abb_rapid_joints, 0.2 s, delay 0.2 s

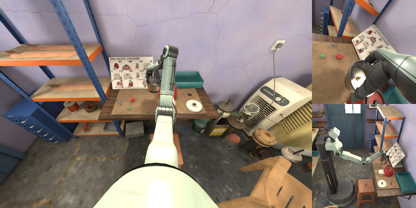R joints 7 60 77 29 -109 -33, 784 18 219, -1 1 -100, 74 68 0, 113, tips 20 -11 148, 28 120 149, 5 121 150, -16 115 145. Torso joints 464. Base. Head 0 46. Camera 111 0 665, 69 0 -72, 0 -100 0
MoveAbsJ [7.3,59.8,76.9,29.4,-108.6,-33.1], vmax, fine, tool0;
g_MoveTo 112.9;
Set_thumb [19.9,-11.4,147.9];
Set_index [27.5,119.8,149.4];
Set_middle [5.0,121.4,149.8];
Set_ring [-16.3,115.3,145.4];
Set_torso [463.6];
Set_base [0.0,0.0,0.0];
Set_head [-0.1,46.0];

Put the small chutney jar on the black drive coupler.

MoveAbsJ [7.9,63.2,77.6,13.8,-105.7,-14.5], vmax, fine, tool0;
g_MoveTo 98.4;
Set_thumb [18.1,34.6,150.9];
Set_index [26.4,92.1,151.6];
Set_middle [5.7,105.7,149.9];
Set_ring [-15.1,110.5,145.7];
Set_head [-0.2,46.0];
